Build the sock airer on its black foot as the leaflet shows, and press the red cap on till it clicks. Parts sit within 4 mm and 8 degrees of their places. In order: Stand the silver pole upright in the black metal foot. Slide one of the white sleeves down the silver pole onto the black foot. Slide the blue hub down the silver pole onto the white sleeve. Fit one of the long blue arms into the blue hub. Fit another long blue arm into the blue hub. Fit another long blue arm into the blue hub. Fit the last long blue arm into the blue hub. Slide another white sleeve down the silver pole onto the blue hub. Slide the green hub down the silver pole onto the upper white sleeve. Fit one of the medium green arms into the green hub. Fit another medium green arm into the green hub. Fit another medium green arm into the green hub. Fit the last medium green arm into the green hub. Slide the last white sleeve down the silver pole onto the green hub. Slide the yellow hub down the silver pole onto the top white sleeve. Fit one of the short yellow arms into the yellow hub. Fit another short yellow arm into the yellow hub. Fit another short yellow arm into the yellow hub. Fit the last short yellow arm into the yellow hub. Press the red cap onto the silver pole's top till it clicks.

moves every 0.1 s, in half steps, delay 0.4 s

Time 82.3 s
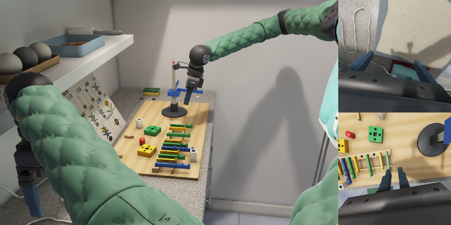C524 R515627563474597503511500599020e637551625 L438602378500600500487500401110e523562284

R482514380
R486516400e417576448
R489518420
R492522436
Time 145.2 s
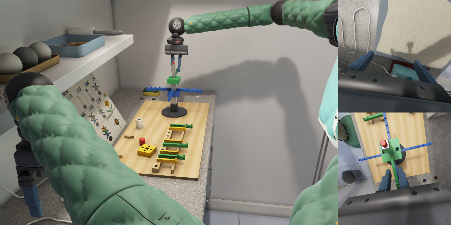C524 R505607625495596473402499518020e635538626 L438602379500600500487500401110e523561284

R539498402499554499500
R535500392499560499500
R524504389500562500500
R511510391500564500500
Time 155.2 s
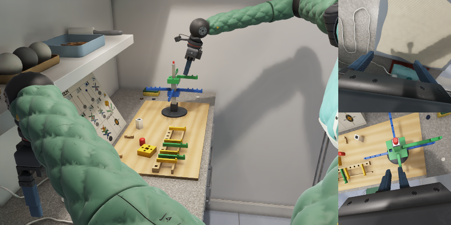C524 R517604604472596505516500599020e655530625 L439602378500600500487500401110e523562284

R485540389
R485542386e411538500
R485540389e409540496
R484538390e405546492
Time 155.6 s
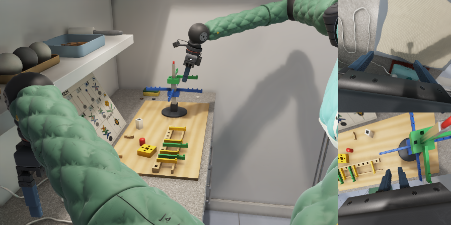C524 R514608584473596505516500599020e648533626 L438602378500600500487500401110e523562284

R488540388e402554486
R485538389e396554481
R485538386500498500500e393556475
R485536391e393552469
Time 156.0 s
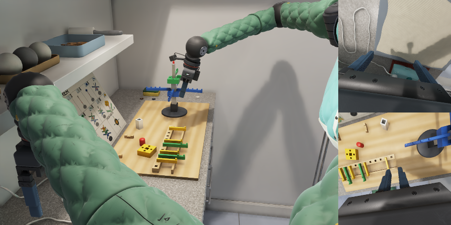C524 R510618560473596505517500599020e632541625 L438602378500600500487500401110e523562284

R487536401
R489536417
R493536435
R496536449
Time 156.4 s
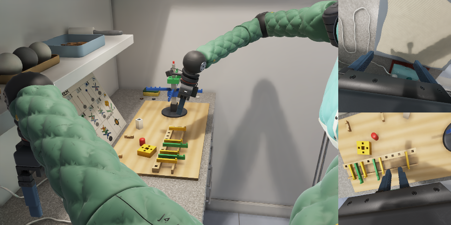C524 R507627536473596505516500599020e613551622 L438602378500600500487500401110e523561284

R498534465
R500526483
R503516497
hold
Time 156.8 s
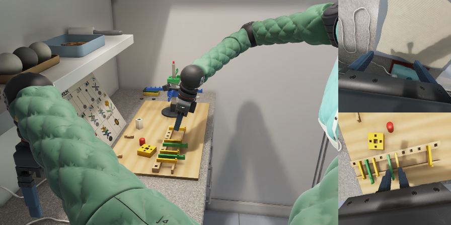C524 R504636519473596505516500599020e597561616 L438602378500600500487500401110e523562284

hold
R501496499
hold
hold
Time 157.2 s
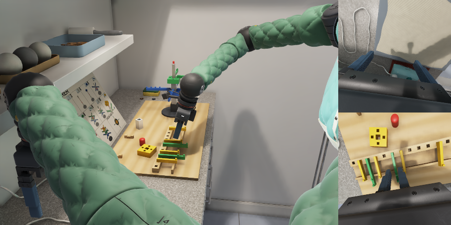C524 R504641516473596505516500599020e593566613 L439602378500600500487500401110e523562284

hold
R503498500
hold
hold
hold
R500498500
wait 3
R499512499
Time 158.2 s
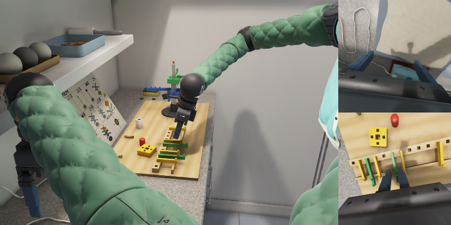C524 R504641516473596504516500599020e593566613 L439602378500600500487500401110e523562284

R494526500
R492534503
R492536503e481516488
R493530502e481514488
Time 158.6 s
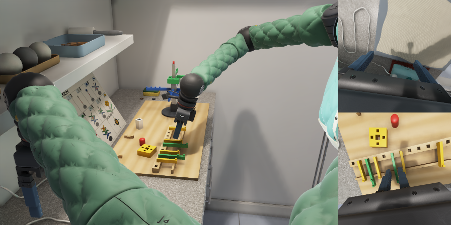C524 R504642516473596504516500599020e593566613 L439602378500600500487500401110e523562284

R494522500501502501480e483512489
R499510499
R501502499500500500500
hold
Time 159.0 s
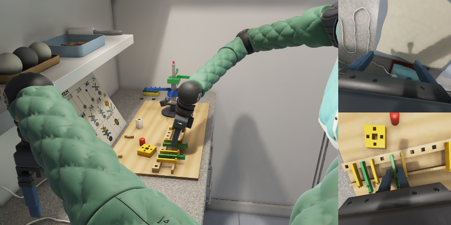C524 R501650516473596505516500599020e591569612 L438602378500600500487500401110e523562284

R503496500
R501484499
R500468500
R501450504500502500500
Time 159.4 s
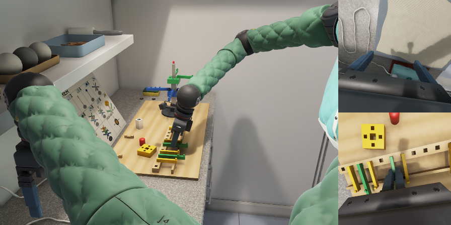C524 R501652516473596505516500599007e590570611 L439602378500600500487500401110e523561284

R503438511500506500500
R502432527500516500500
R501430542500528500500
R500430558500538500500
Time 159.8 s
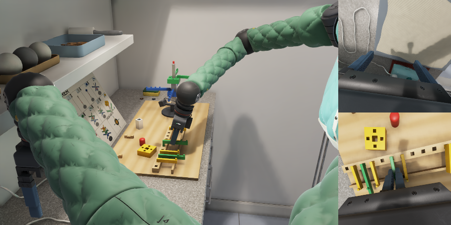C524 R500648517473596505516500599007e591568612 L438602378500600500487500401110e523561284

R500434575500546500500e520468514
R499434591500556500500e524466515
R499432605501564499500e527468515
R500434609501566499500e526466514
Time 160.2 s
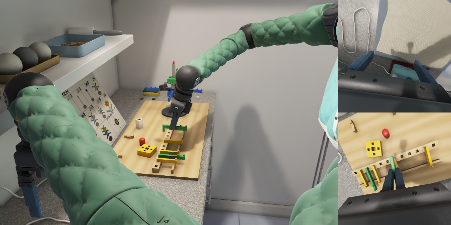C524 R500633524474596509531500595007e594563615 L439602378500600500487500401110e523561284

R500432609501568499500
R502434607501568499500
R500436606501566501500
R500436606501568501500
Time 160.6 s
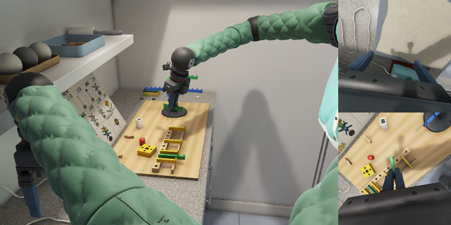C524 R500620544480596519568500573007e602555619 L439602378500600500487500401110e523562284

R502446599501564499500
R503464586501554499500
R504482571503542500500
R502498555501534501500
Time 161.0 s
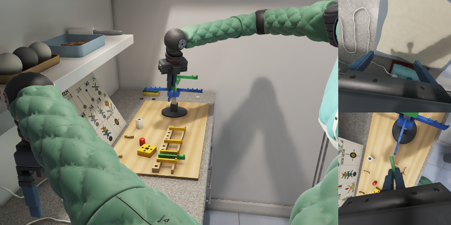C524 R499606568491596526595500531007e610548622 L439602378500600500487500401110e523562284

R502508541500526500500
R503514523
R503514511501504501500
R501506501
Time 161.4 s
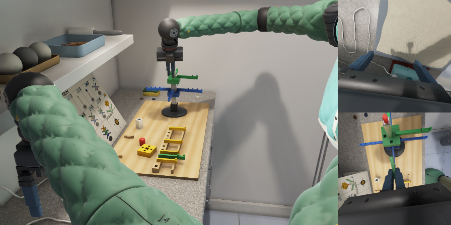C524 R499600586503596528600499492007e614545623 L438602379500600500487500401110e523562284

R503500497
hold
hold
hold
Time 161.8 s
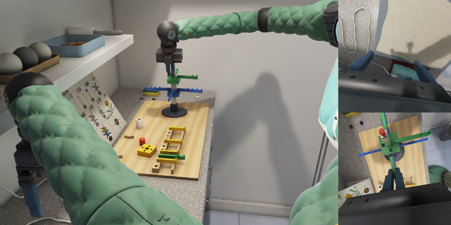C524 R500604592505596527599500483007e615546623 L439602378500600500487500401110e523562284

hold
hold
R501494496
hold
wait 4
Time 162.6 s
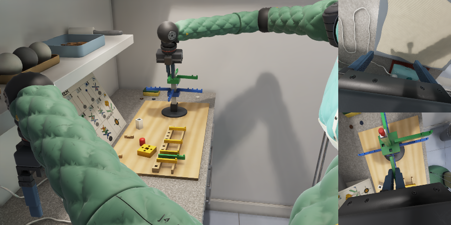C524 R500604591505596527599500484007e615546623 L439602379500600500487500401110e523562284

hold
R503496500
R503498503
R504498507
R504496510
R503496508
R503496508
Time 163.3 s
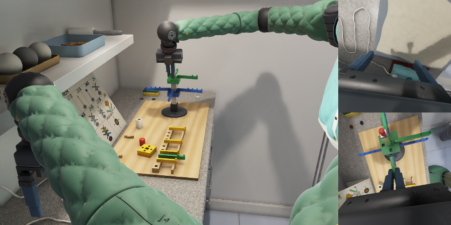C524 R500604591505596527599500484007e615546623 L439602378500600500487500401110e523562284

R503498508e486500497
R504498510e486498497
R504496510
R506496508
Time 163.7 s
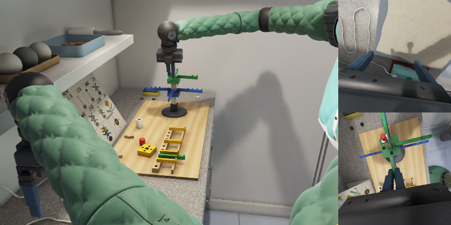C524 R500604594505596527599500484007e616545623 L439602378500600500487500401110e523562284

R504500507
R503504503
R501506499
R503506497
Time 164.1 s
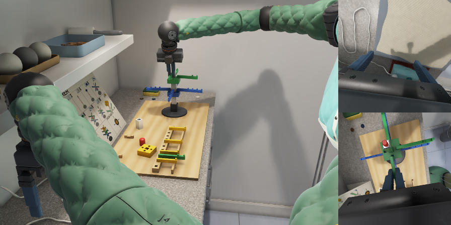C524 R500604596505596527599500484007e617544624 L439602378500600500487500401110e523562284

R503506497
R503506497
R501508499
R501508499
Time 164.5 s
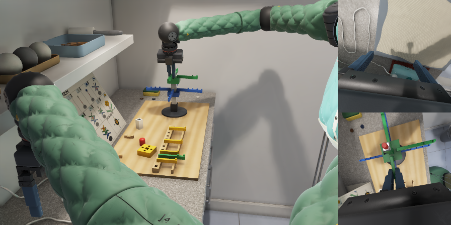C524 R500606597505596527599500484007e618544624 L439602378500600500487500401110e523562284

R503506497
R503506497
R503504497
hold
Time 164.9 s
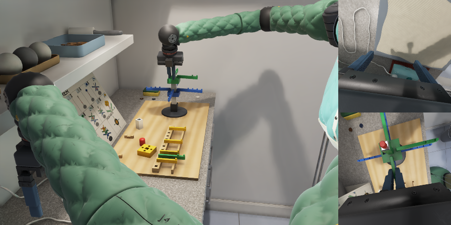C524 R500608597505596527599500484007e618545624 L439602378500600500487500401110e523562284

hold
hold
R503496497500500500513
hold
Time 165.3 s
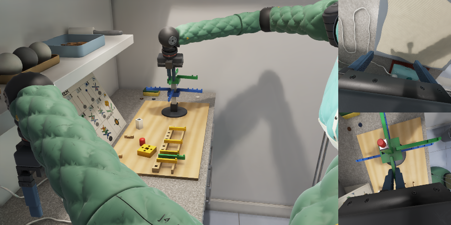C524 R500610597505596527599500484007e618545624 L439602378500600500487500401110e523562284

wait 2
R500490497
R501476496
R501460487500496500500
R501446473500488500500
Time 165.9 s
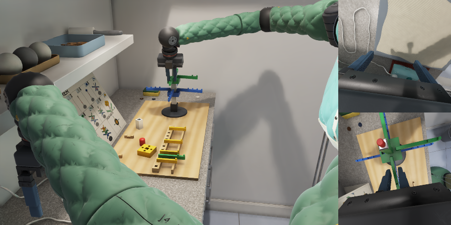C524 R501610597505596527599500484020e618545624 L439602378500600500487500401110e523562284

R499450455500482500500
R500468439500476500500
R500490422500466500500
R500510405500458500500
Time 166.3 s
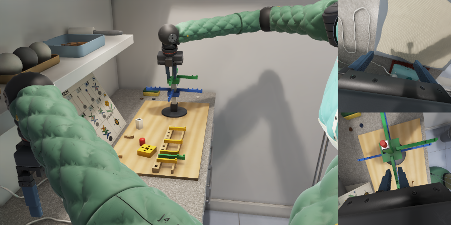C524 R500607597505596527599500484020e618545624 L438602379500600500487500401110e523562284

R500530394500452500500e455516489
R500544388500448500500e449522487
R501552381500446500500
R502556380500446500500
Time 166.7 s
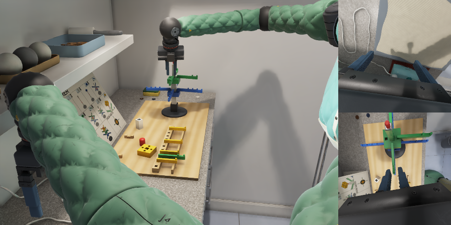C524 R500599584499596528600500503020e615545623 L439602378500600500487500401110e523562284

R502552383499448501500
R502550380499448501500
R502548377499448499500e429540470
R501542376499448499500e424540466
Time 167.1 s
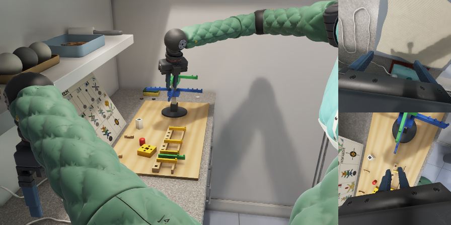C524 R500607564490596526593499536020e607549621 L439602378500600500487500401110e523562284

R501538376499448501500e426544462
R504540375499448501500e424544457
R504538384500452500500e427540457
R505536405500460500500e438536460
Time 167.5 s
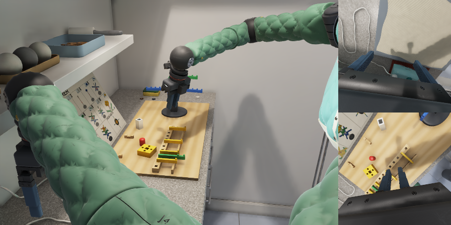C524 R500621534480596519568499573020e596557616 L439602378500600500487500401110e523562284

R504538424499468501500
R505538441499474501500
R504534459500482500500
R502530480500492500500
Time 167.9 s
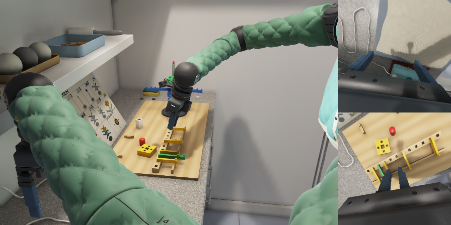C524 R500629511475596511540500592020e581565609 L438602378500600500487500401110e523561284

R503520494
hold
hold
hold
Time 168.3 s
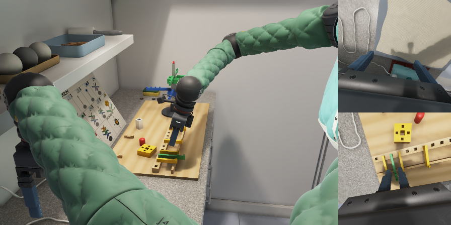C524 R500638495473596505517499599020e574572603 L438602378500600500487500401110e523562284

hold
hold
R501498501
R501498504
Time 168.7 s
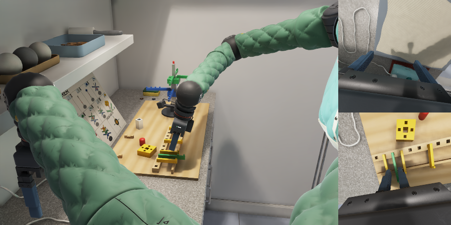C524 R500641494473596505516500599020e574573602 L439602378500600500487500401110e523562284

hold
hold
hold
hold
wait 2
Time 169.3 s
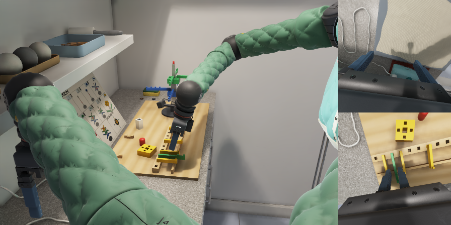C524 R500641494473596505516500599020e574573602 L439602378500600500487500401110e523562284

R499512501
R494528500
R493536502
R493536502e491512492
R493530502
R496520501499500501480
R500510500
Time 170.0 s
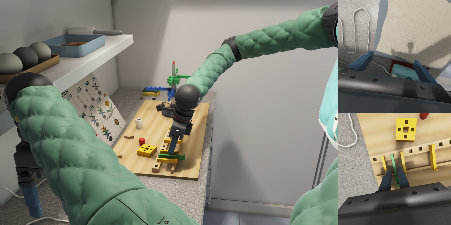C524 R499645494473596505516500599020e574575602 L439602378500600500487500401110e523562284

hold
hold
R501496501
R501484501
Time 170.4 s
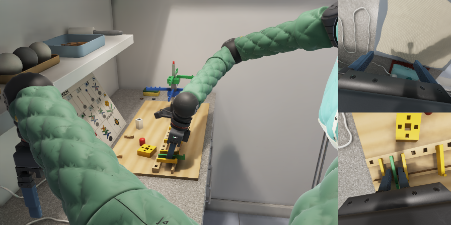C524 R497652495473596504516500599018e574577601 L438603378500600500487500401110e523562284

R501468501
R503448503500496500500
R504430507500490500500
R506420517500482500500e506454520
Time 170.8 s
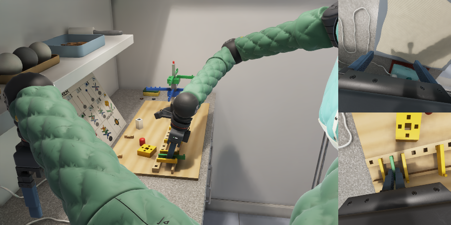C524 R497651495472596504516500599007e574577601 L439602378500600500487500401110e523562284

R506416528500474500500e517444528
R508412538499462499500
R511414546500452497500
R514414555500442500500
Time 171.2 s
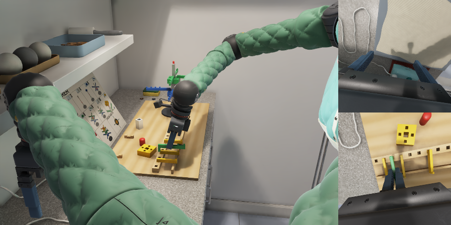C524 R497640496472596503511500599007e575573603 L438602378500600500487500401110e523562284

R515414562500436500500
R515414568500432500500
R515422565500434500500
R512430568500432500500
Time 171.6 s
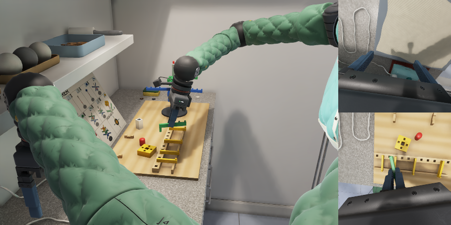C524 R499621505473596494480500598007e583559611 L439602378500600500487500401110e523562284

R511440572500430500500e550466518
R508458578500432500500e537472511
R504472582500432500500
R500484586500432500500
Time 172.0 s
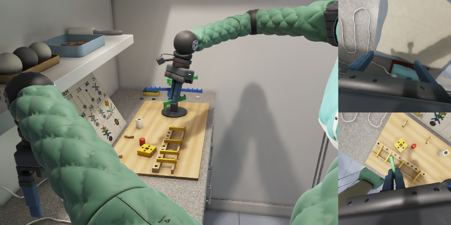C524 R502604519479596482435500576007e600547619 L439602378500600500487500401110e523562284

R497492592500432500500
R495498598501432501500
R490498602501432501500
R486496603503432500500
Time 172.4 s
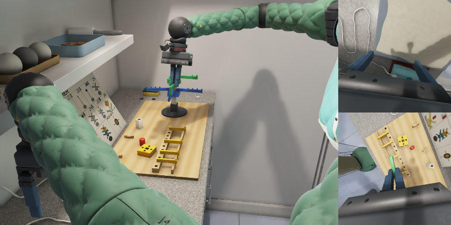C524 R503597535489596474408500540007e612541623 L439602378500600500487500401110e523562284

R483496604503432500500e465498494
R478498604501430501500e460502492
R473498602501430501500e449504490
R471502600503432500500e443510487
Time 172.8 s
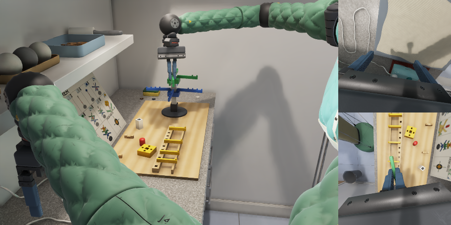C524 R501596559504596472401500485007e616540624 L439602379500600500487500401110e523562284

R465500600503432500500e435510484
R461502598503432500500
R459504594503434500500
R465504577501444501500
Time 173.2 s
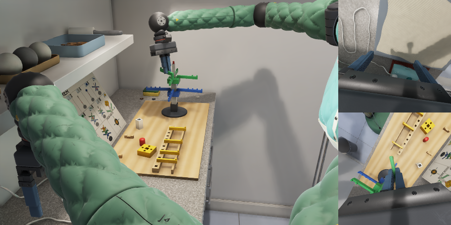C524 R496596579516596477418500443007e611540623 L439602378500600500487500401110e523562284

R473508563501454501500
R481514546504464501500
R486518534504472501500
R495518517501484501500
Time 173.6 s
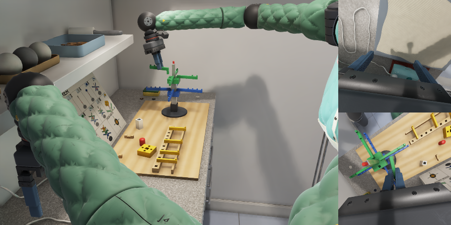C524 R487597604526596488460499408007e601541620 L438602379500600500487500401110e523562284

R504516504
R506510497
R503500497
hold
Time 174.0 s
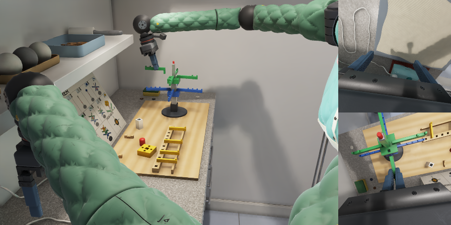C524 R482601613527596495483500401007e596542618 L439602378500600500487500401110e523562284

hold
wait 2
R503494494
hold
hold
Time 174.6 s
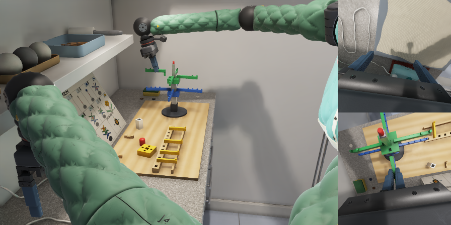C524 R483604614527596496484500401007e596543618 L439602378500600500487500401110e523562284

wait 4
R504496496
R510496496
R514496497
R514498497
R513498498
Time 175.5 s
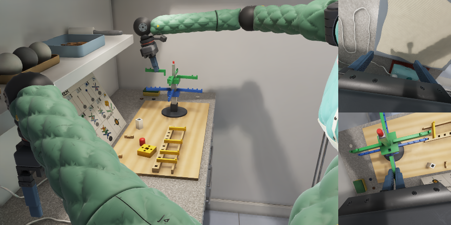C524 R483603613527596496484500401007e596543618 L439602378500600500487500401110e523562284

R513498498
R513496498
R514496497
R514498497
